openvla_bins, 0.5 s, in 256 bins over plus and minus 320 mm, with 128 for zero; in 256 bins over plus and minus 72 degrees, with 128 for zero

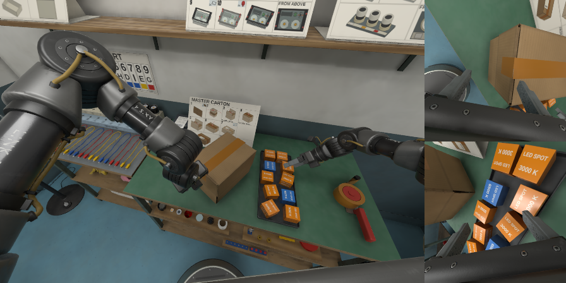R 397 118 775, -60 46 65, 76 9 64, 101. L -64 149 603, 9 35 93, 77 -62 16, 89. Base. Head -5 47. Camera 759, 0 -69 -73

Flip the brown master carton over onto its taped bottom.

87 107 152 162 112 130 254 122 152 144 133 130 153 255 128 128 128 128 128
